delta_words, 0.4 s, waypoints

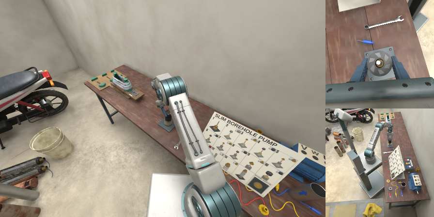R 42 656 574, 35 86 -38, -74 0 -67, 51. Base. Camera 793, 0 73 69, 100 0 0

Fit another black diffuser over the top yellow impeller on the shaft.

R down 6 tipaway 0 close 8 B500500500
